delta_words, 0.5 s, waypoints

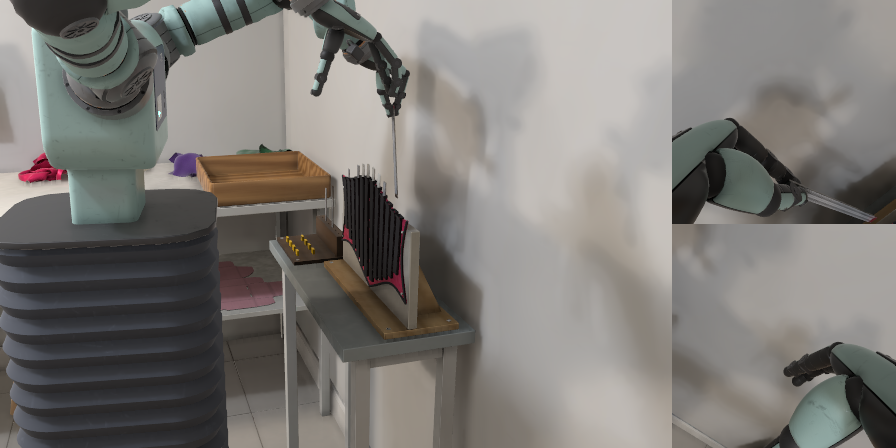R 24 98 927, 0 100 0, 99 0 14, 81, tips 13 -10 103, 18 89 104, 3 90 105. L 104 174 1272, 7 99 10, -92 10 -38, 0, tips 13 -33 105, 14 -44 106, 5 -37 56. Base. Camera 581, 0 29 96, 100 0 0

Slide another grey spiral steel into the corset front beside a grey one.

R right 0 tipaway 0t500500500 L left 15 down 7t501493498i500502499m500500500 B500500500
